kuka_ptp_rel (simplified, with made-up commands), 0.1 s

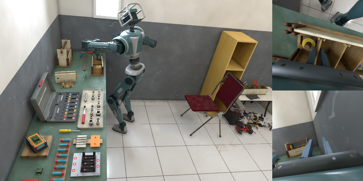R joints -48 48 29 137 -120 -9 -7, 397 -327 287, 94 29 20, 29 -96 0, 31. L joints 87 26 -104 108 83 -77 -64, 392 58 92, 0 0 -100, -54 84 0, 15. Torso joints 415. Base. Camera -745 1898 1143, 26 -79 -56, -92 -39 11

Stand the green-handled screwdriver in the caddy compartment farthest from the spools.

; hold
